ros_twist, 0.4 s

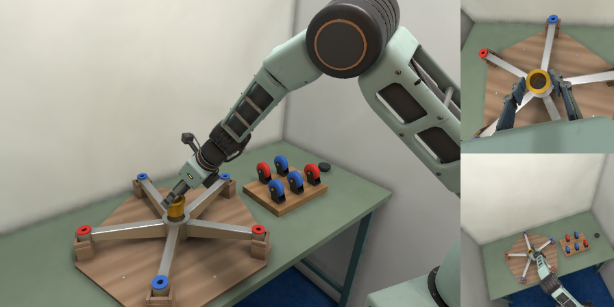R 569 400 152, 46 40 -79, 67 -74 2, 59. Base. Camera -143 488 647, 84 -29 -46, -32 -95 1

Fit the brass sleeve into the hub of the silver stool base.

twist: {linear: {x: 0.000, y: -0.006, z: -0.033}, angular: {x: 0.00, y: 0.00, z: 0.00}}
gripper: {position: 0.049}
cmd_vel: {linear: {x: 0.000, y: 0.000}, angular: {z: 0.000}}
